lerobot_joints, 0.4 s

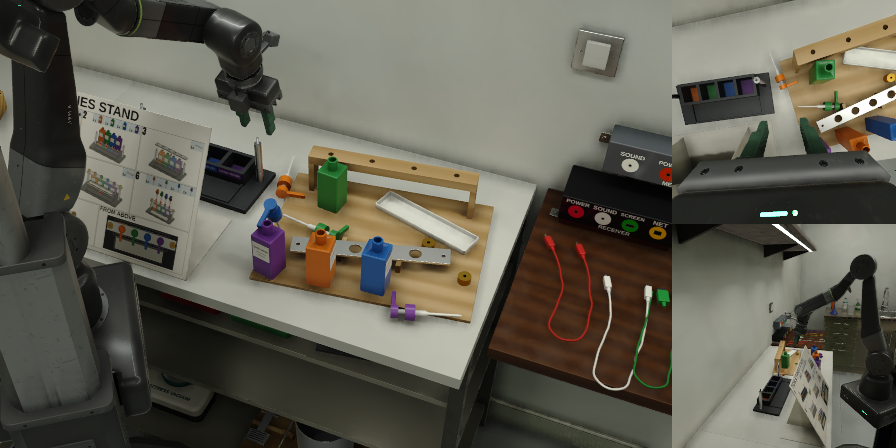R joints 52 23 95 4 47 -12, 304 -405 1092, 19 -16 -97, -67 -74 -1, 45. Torso joints 533. Base. Camera -1065 -189 2095, 71 -19 -67, -25 -97 1
{"j1.pos": 52.3, "j2.pos": 23.1, "j3.pos": 95.4, "j4.pos": 3.9, "j5.pos": 47.2, "j6.pos": -12.2, "grip.pos": 41, "t1.pos": 533.2, "forward.pos": 0.0, "left.pos": 0.0, "turn_left.pos": 0.0}

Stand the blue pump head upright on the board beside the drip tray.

{"j1.pos": 63.3, "j2.pos": 23.0, "j3.pos": 106.4, "j4.pos": 12.2, "j5.pos": 33.6, "j6.pos": -32.1, "grip.pos": 41, "t1.pos": 533.2, "forward.pos": 0.0, "left.pos": -0.1, "turn_left.pos": 0.0}
